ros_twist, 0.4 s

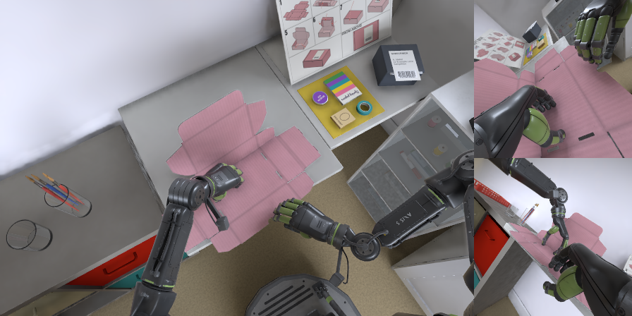R 387 -64 12, 49 33 -81, 70 41 59, 29, tips 15 25 124, 21 69 125, 4 69 125, -12 70 122, -28 72 109. L 539 26 17, 5 1 -100, -21 98 0, 50, tips 15 -13 125, 20 -77 125, 4 -79 125, -12 -80 121, -28 -82 109. Base. Camera 286 116 903, 34 -17 -92, -49 -87 -2

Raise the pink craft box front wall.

right_twist: {linear: {x: -0.012, y: -0.033, z: 0.000}, angular: {x: 0.04, y: -0.10, z: 0.17}}
right_gripper: {position: 0.029}
right_thumb: {thumb_x: 0.000, thumb_y: 0.000, thumb_z: 0.000}
right_index: {index_x: 0.000, index_y: 0.000, index_z: 0.000}
right_middle: {middle_x: 0.000, middle_y: 0.000, middle_z: 0.000}
right_ring: {ring_x: 0.000, ring_y: 0.000, ring_z: 0.000}
right_little: {little_x: 0.000, little_y: 0.000, little_z: 0.000}
left_twist: {linear: {x: 0.000, y: 0.000, z: 0.000}, angular: {x: 0.01, y: 0.00, z: 0.00}}
left_gripper: {position: 0.051}
left_thumb: {thumb_x: 0.000, thumb_y: -0.003, thumb_z: -0.002}
left_index: {index_x: 0.001, index_y: -0.003, index_z: 0.001}
left_middle: {middle_x: 0.000, middle_y: 0.000, middle_z: 0.000}
left_ring: {ring_x: 0.000, ring_y: 0.000, ring_z: 0.000}
left_little: {little_x: 0.000, little_y: 0.000, little_z: 0.000}
cmd_vel: {linear: {x: 0.000, y: 0.000}, angular: {z: 0.000}}
